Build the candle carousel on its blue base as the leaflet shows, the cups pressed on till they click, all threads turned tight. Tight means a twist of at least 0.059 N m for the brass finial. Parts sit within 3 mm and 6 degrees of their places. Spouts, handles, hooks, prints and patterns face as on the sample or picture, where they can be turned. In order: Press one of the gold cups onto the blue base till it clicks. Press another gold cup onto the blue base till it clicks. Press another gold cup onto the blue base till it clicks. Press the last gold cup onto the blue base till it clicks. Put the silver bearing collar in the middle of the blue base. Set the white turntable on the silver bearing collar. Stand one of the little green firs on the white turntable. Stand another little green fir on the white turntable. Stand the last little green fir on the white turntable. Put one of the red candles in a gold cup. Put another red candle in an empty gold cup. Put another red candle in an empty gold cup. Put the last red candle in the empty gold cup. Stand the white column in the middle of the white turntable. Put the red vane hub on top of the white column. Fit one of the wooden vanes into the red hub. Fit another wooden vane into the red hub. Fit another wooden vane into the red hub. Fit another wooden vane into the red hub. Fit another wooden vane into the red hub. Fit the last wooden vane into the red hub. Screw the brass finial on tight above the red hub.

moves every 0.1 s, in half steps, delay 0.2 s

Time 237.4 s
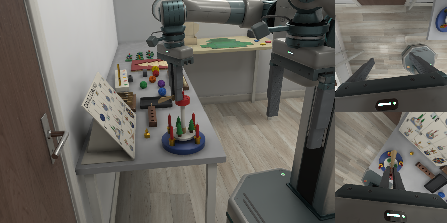C525 R504588467502600501444500583011e501524552 L560572379500600500478500598128e632528340

hold
hold
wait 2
R502484502
R502470502
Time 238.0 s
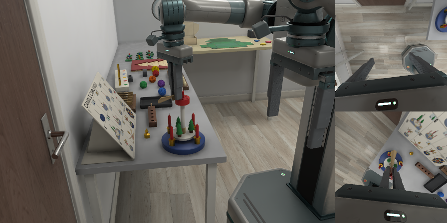C525 R504587467502600501444500583011e501524552 L560571379500600500478500598128e632528340

R502454502
R498450508
R484462533500504500500e501472524
R463480562500510500500e497486556
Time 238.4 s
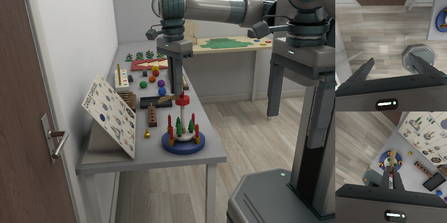C525 R504582467502600501444500583011e502522552 L560571379500600500478500598128e632528340

R446496591500514500500
R437504607500518498504
R431514612500518498500
R431524612500518498500
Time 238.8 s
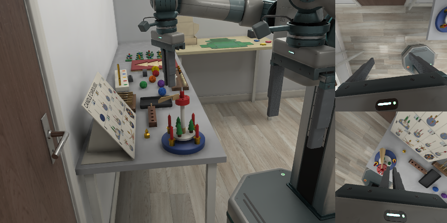C525 R497579478502600501448500586012e501519560 L560571379500600500478500598128e632528340

R433536609502518500500
R435544609502520500500
R437550607502520500500
R437554605500518500500
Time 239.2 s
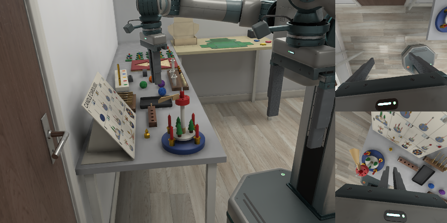C525 R486584496503600501458501591015e501522577 L560571379500600500478500598128e632528340

R437554605500518500500e514530571
R437554605500518500500e515528567
R437554605502518500500e517530563
R437556603502518500500e517530555
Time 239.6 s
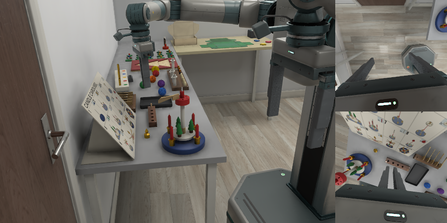C525 R475593514504600500469501595015e504528591 L560571379500600500478500598128e632528340

R439560603500518500500
R437560603500518500500
R439560601500518500500
R443560597502518500500
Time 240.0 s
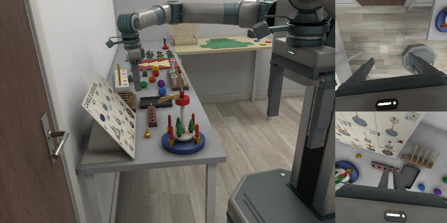C525 R464603532505600500479501598015e507533602 L561571379500600500478500598128e632528340

R452552582502516500500
R461546566502514500500
R476536541
R489530523
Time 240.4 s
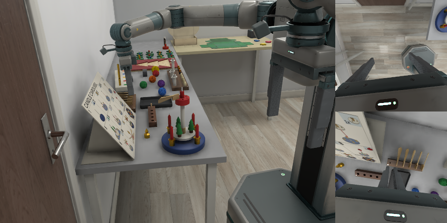C525 R454613547506600500489500599015e509539608 L560571379500600500478500598128e632528340

R497518510
hold
hold
hold
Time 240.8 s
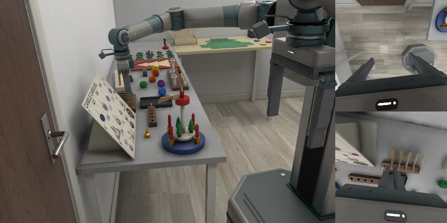C525 R452618551506600501492500600015e510542609 L560571379500600500478500598128e632528340

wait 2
R502512502
R502524504498500502500
R502536504
R502536502
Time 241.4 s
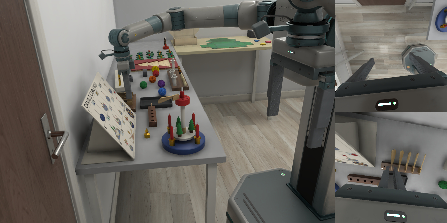C525 R452619551506600501492500600015e510542609 L561571379500600500478500598128e632528340

R500530500
R502524500
R502514502
R502506502
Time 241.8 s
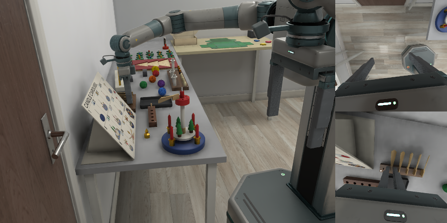C525 R452625551505600500492500600015e510545609 L560571379500600500478500598128e632528340

hold
R500500502500500500485
hold
hold
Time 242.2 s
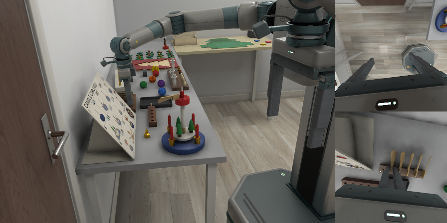C525 R452627552505600500492500600015e510546609 L560571379500600500478500598128e632528340

hold
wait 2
R498482500
R498464500
R496440500
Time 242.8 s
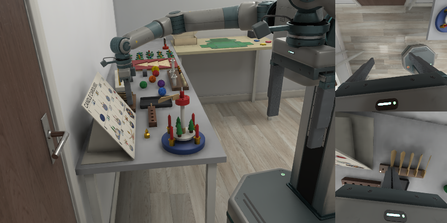C525 R452627552505600500492500600002e510546609 L561571379500600500478500598128e632528340

R500430498
R515422487500506502500
R535414472500510500500e500454504
R550408455500516500500
